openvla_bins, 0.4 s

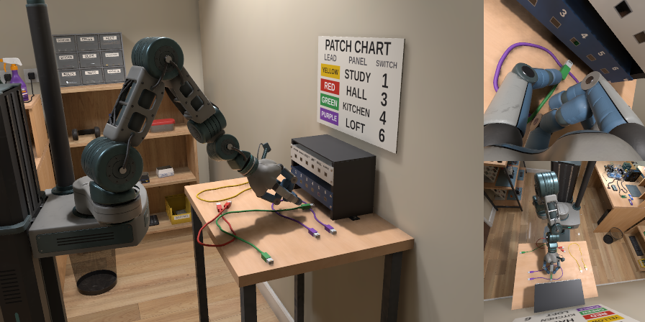R 149 105 1240, 76 54 36, 24 28 -93, 17, tips 0 -18 158, -14 0 130, 0 18 157, 23 0 97. Base. Camera 1372, -4 -95 -30

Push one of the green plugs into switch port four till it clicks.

142 141 136 130 127 127 26 128 128 128 128 128 128 128 128 128 128 128 128 128 128 128
